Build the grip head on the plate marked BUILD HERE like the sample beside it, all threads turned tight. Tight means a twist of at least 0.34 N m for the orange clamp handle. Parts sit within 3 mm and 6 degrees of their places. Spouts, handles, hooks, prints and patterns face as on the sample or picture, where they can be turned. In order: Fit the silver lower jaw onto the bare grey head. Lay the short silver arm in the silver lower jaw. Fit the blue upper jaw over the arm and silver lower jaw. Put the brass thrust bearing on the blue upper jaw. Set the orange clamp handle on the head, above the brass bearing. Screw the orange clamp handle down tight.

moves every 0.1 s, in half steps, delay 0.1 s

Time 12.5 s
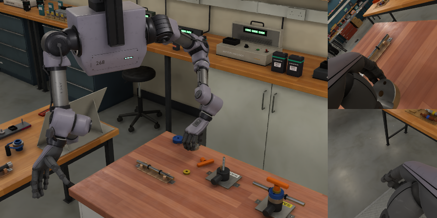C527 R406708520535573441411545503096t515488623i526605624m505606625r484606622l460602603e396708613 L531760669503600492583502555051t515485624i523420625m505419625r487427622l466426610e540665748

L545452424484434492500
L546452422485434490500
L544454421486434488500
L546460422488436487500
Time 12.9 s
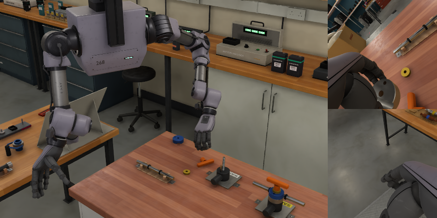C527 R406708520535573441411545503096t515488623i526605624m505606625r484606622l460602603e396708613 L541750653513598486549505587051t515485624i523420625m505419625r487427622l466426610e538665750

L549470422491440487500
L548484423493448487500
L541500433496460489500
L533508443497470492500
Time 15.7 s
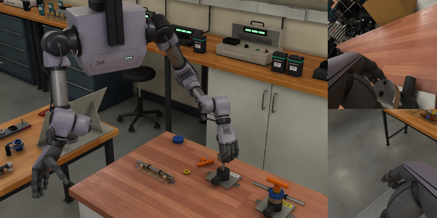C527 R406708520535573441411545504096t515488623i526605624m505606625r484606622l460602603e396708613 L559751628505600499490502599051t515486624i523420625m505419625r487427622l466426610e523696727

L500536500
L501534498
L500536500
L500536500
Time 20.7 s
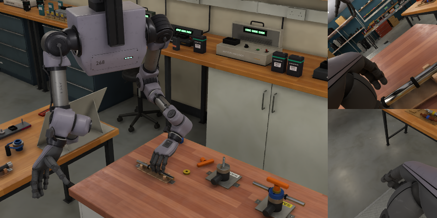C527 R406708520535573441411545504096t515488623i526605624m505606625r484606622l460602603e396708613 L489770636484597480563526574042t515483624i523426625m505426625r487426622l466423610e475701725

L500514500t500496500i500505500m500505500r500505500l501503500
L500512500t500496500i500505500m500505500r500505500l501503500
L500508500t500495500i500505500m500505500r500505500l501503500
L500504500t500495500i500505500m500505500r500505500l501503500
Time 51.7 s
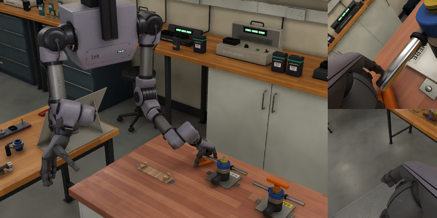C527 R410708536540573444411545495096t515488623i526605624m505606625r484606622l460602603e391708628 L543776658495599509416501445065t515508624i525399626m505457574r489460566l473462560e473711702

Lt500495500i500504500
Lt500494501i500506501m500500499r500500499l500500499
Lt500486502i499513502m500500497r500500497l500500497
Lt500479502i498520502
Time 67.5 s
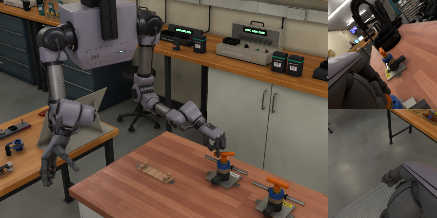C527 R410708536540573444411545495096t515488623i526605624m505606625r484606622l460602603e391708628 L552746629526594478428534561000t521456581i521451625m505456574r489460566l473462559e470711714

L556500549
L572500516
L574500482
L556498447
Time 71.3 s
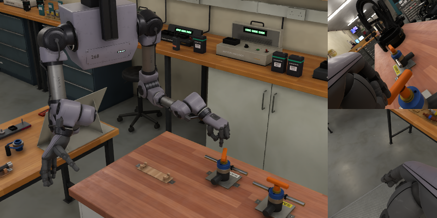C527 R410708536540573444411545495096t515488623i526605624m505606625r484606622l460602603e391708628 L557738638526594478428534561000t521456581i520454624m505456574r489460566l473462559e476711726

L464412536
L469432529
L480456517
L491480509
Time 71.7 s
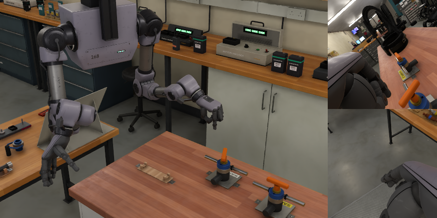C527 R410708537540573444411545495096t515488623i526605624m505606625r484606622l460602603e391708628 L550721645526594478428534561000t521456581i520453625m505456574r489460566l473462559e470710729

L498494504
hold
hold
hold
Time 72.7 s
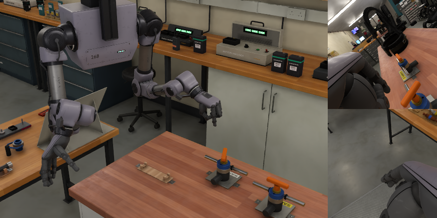C527 R410708536540573444411545495096t515488623i526605624m505606625r484606622l460602603e391708628 L549718646526594478428534561000t520458600i522436629m505455588r489462575l473464563e469710729

Lt498535507m500451516r496444528l487437528
Lt499518498m500480501r497464506l490451506
Lt500507498i501494498m500491499r499485499
Lr499490499l498491496
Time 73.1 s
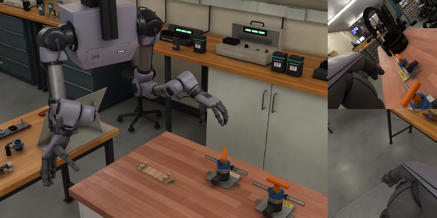C527 R410708536540573444411545495096t515488623i526605624m505606625r484606622l460602603e391708628 L549718646526594478428534561095t515508624i526398626m505397626r485404623l462408608e469710729

Lr499493499l499494497
hold
hold
hold
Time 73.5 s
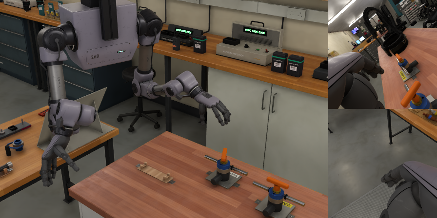C527 R410708536540573444411545495096t515488623i526605624m505606625r484606622l460602603e391708628 L549718646526594478428534561096t515512623i526396625m505394625r484394622l460398603e469710729

hold
hold
hold
hold
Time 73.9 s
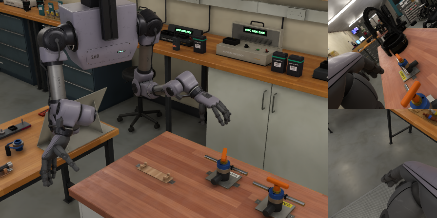C527 R410708536540573444411545495096t515488623i526605624m505606625r484606622l460602603e391708628 L549718646526594478428534561096t515512623i526396625m505394625r484394622l460398603e469710729

hold
hold
hold
hold
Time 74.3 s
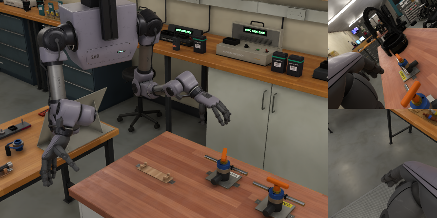C527 R410708536540573444411545495096t515488623i526605624m505606625r484606622l460602603e391708628 L549718646526594478428534561096t515512623i526396625m505394625r484394622l460398603e469710729

done
